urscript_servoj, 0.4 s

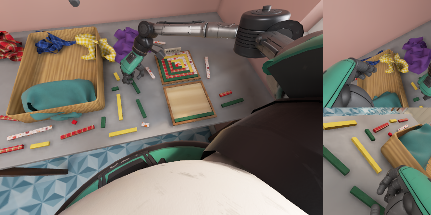R joints 69 41 -86 79 109 -59 -71, 473 -112 38, -2 -3 -100, -13 99 -3, 9, tips 17 30 106, 18 64 108, 6 43 74, -10 40 67, -22 39 60. L joints 102 19 -65 107 66 -110 78, 431 -24 427, 0 0 -100, -100 0 0, 96, tips 15 12 123, 21 -106 124, 4 -106 125, -13 -107 122, -28 -104 102. Torso joints 296. Base. Head -27 61. Camera 89 -30 549, 37 -23 -90, -46 -89 3
servoj([1.2028, 0.7086, -1.5093, 1.3827, 1.8981, -1.0333, -1.2445]) # right
rq_move(231) # right
set_thumb([0.017, 0.030, 0.106]) # right
set_index([0.018, 0.064, 0.108]) # right
set_middle([0.006, 0.043, 0.074]) # right
set_ring([-0.010, 0.040, 0.067]) # right
set_little([-0.022, 0.039, 0.060]) # right
servoj([1.7732, 0.3314, -1.1418, 1.8702, 1.1495, -1.9202, 1.3560]) # left
rq_move(0) # left
set_thumb([0.015, 0.012, 0.123]) # left
set_index([0.021, -0.106, 0.124]) # left
set_middle([0.004, -0.106, 0.125]) # left
set_ring([-0.013, -0.107, 0.122]) # left
set_little([-0.028, -0.104, 0.102]) # left
set_torso([0.296])
set_base([0.000, 0.000, 0.0000])
set_head([-0.4781, 1.0578])

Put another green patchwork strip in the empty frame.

servoj([1.1733, 0.6395, -1.5071, 1.2826, 1.8787, -0.9587, -1.2075]) # right
set_middle([0.006, 0.043, 0.075]) # right
set_little([-0.021, 0.039, 0.060]) # right
servoj([1.7736, 0.3317, -1.1406, 1.8709, 1.1508, -1.9211, 1.3564]) # left
set_torso([0.295])
